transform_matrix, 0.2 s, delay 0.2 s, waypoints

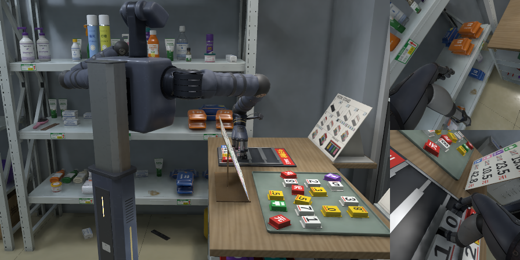R 480 -237 32, -2 2 -100, -84 -55 1, 38, tips 15 19 124, 24 72 125, 7 72 125, -10 43 56, -22 41 51. L 384 325 329, 0 0 -100, -100 0 0, 96, tips 15 12 123, 21 -106 124, 4 -106 125, -12 -107 122, -28 -104 102. Base. Camera -928 -967 571, 79 56 -26, 58 -81 0
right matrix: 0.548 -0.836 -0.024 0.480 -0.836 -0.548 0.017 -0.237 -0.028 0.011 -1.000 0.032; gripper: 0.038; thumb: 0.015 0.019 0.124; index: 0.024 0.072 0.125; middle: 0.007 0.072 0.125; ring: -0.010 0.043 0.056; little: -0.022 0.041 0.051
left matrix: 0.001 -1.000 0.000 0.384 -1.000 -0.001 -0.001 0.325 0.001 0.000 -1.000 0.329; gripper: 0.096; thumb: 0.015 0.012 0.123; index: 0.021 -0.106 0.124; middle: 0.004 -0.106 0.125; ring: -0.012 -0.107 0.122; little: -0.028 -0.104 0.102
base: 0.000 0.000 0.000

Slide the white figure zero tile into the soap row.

right matrix: 0.548 -0.836 -0.011 0.476 -0.836 -0.548 0.012 -0.247 -0.016 0.003 -1.000 0.055; gripper: 0.041; thumb: 0.015 0.016 0.124; index: 0.024 0.074 0.125; middle: 0.007 0.074 0.125; ring: -0.011 0.043 0.056; little: -0.021 0.041 0.051
